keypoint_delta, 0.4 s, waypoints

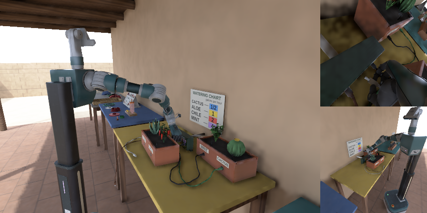R 114 572 1251, -15 97 17, 62 23 -75, 1, tips 18 35 106, 20 57 107, 6 45 63, -10 43 56, -22 42 51. Base. Camera 626, 0 23 97, 100 1 0

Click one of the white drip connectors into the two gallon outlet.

R498507502509502499502500504t503515492i502485491r500500500l500500500 B500500500
